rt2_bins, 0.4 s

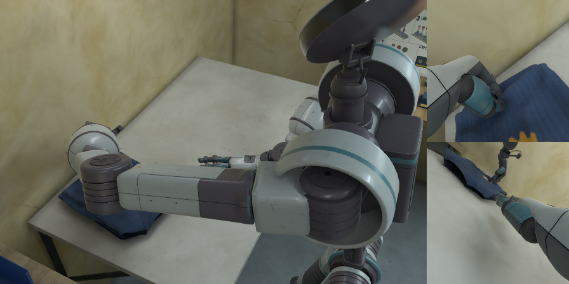R 419 -256 799, 44 2 -90, 86 26 43, 35, tips 72 128 91, 38 177 120, 6 189 126. L 861 -24 867, -10 2 -99, -98 16 10, 1, tips 21 -43 154, 30 -66 155, 6 -63 155. Base. Camera -29 789 1989, 33 -68 -66, -90 -43 -1

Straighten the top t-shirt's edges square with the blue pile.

0 128 128 128 128 128 128 180 128 128 128 128 128 128 128 128 128 132 128 129 128 128 128 255 128 128 128 128 128 128 128 128 128 128 128 128
